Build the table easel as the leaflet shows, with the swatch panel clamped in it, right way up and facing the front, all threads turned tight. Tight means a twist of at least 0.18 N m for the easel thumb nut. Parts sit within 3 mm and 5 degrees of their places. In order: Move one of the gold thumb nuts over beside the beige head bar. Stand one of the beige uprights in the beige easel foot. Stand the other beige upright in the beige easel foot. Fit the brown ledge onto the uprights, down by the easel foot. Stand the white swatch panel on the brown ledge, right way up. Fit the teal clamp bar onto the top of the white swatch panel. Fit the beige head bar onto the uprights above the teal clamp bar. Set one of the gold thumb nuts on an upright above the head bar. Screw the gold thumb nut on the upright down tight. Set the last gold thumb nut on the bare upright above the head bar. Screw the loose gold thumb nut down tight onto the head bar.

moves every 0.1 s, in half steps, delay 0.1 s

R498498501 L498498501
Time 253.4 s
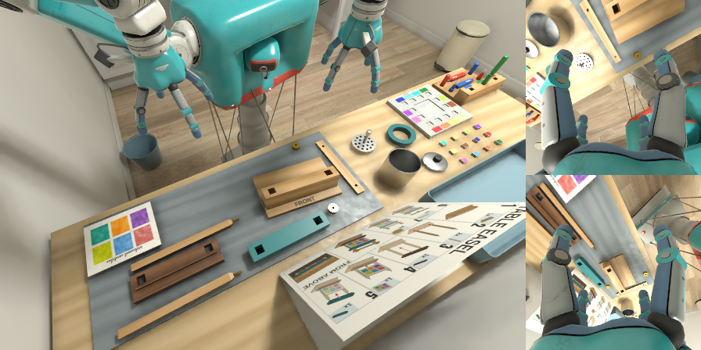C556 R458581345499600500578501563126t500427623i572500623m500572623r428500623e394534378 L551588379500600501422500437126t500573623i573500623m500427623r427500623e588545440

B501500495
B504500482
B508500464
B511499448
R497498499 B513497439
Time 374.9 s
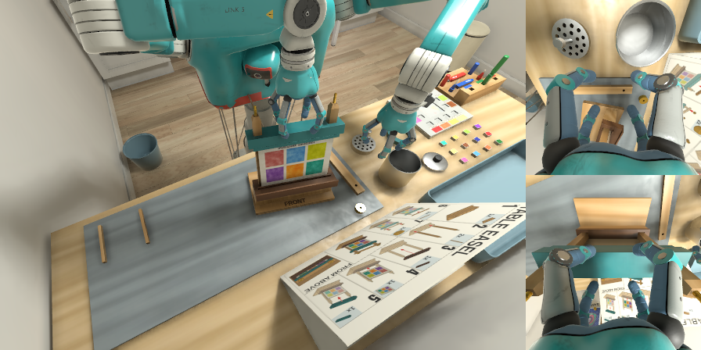C556 R517594351504598481582486445067t500461623i541500623m500541623r459500623e443542353 L578629357500600500594500467066t500540623i540500623m500461623r460500623e616551418

R507452444t500511500i488500500m500488500r512500500 L444566446
R505466421t500502499i496500499m500496499r504500499 L455552459500498500500
R495478417503500501500t500511497i483500495m500483495r517500495 L471532472
R458500432505500502500t500502500i497500500m500497500r503500500 L485514488
R422522454507500502500t500511497i485500495m500485495r515500495e434520483
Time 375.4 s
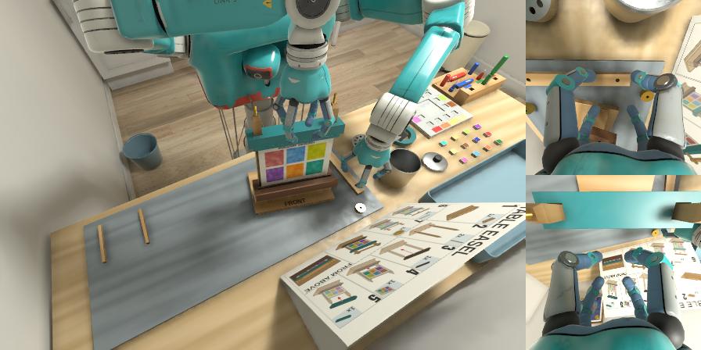C556 R517585333504599483582487445038t500474622i526500621m500525621r474500621e445542353 L567643346500600500595500468066t500540623i540500623m500461623r460500623e603562403

R399536467509500501500t500498502i502500502m500503502r498500502e412520487
R395540474511500502500t500505499i492500498m500492498r508500498
R396542478512500504500t500496502i506500503m500506503r494500503
R396540478510500503500
R394540479510500503500
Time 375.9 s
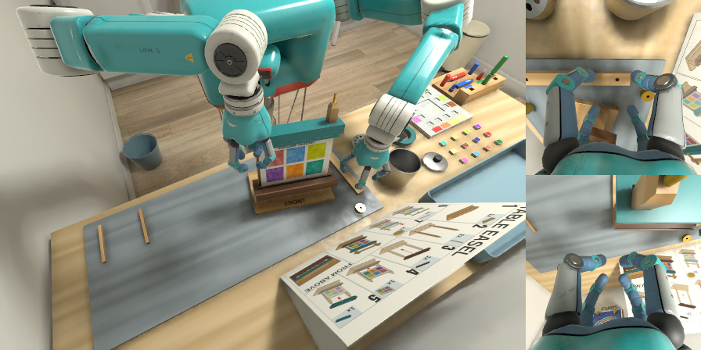C556 R490596325502600493583495444031t500477622i522500622m500522622r479500622e423548350 L566643346500600500595500468066t500540623i540500623m500461623r460500623e603563403

R399536479510500503500e428522513
R424528483510500503500e447516513
R450518491e467508510
R475508496503500501500e484506504
hold
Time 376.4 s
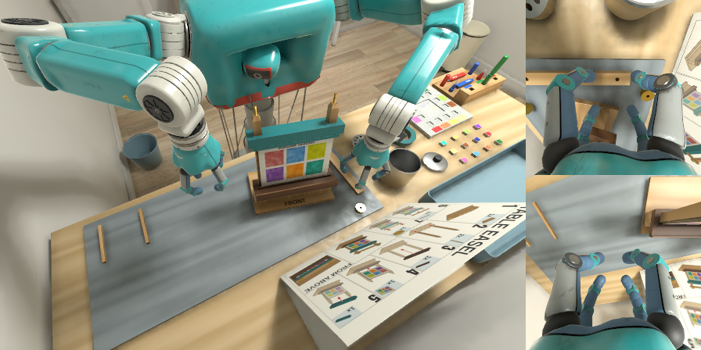C556 R470604320500600500583500444038t500474623i526500623m500526623r474500623e406554353 L566643346500600500595500468066t500540623i540500623m500461623r460500623e603563403

hold
hold
L498508501
L498518501
L500532500
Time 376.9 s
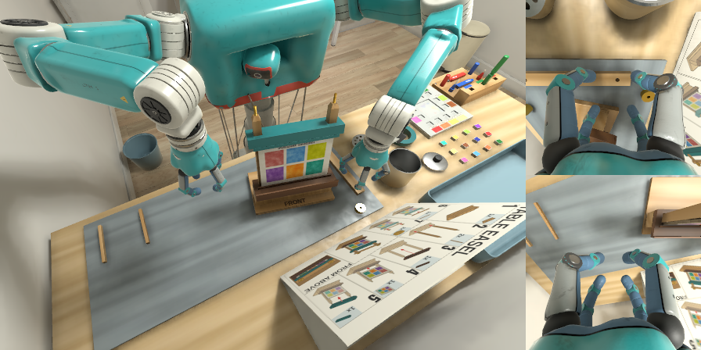C556 R470604320500600500583500444038t500474623i526500623m500526623r474500623e406554353 L566645346500600500595500468066t500540623i540500623m500461623r460500623e603563403

L502540499500502500500
L500538500
L501530502
L499520503
L498512501
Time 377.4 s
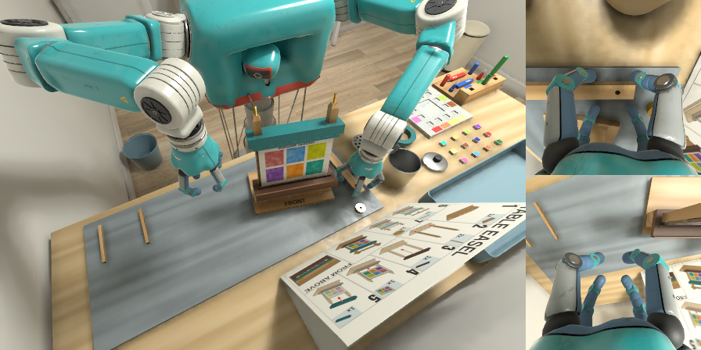C556 R470604320500600500583500444038t500474623i526500623m500526623r474500623e406554353 L566655346500600500594500467066t500540623i540500623m500461623r460500623e602569401

hold
L501500502
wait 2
Lt500496500i496500500m500504500r504500500
Li495500500m500505500r505500500
Lt500495500r505500500
